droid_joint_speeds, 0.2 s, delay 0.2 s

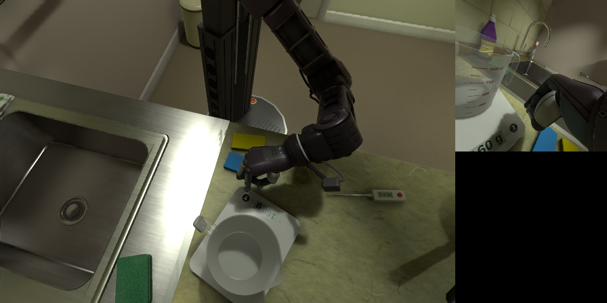R joints 54 -6 56 101 82 81 -114, 340 -511 96, -5 -42 -91, -78 -54 30, 0, tips 18 37 68, 14 40 105, 5 36 62, -9 34 56, -19 32 50. Torso joints 676. Camera 400 -649 577, -27 33 -90, 78 63 0

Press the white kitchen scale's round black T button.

[-0.08, -0.02, 0.04, 0.00, 0.05, -0.03, 0.07, 1.00, 0.000, 0.000, 0.000, 0.000, 0.000, 0.000, 0.000, 0.000, 0.000, 0.000, 0.000, 0.000, 0.000, 0.000, 0.000, 0.000]
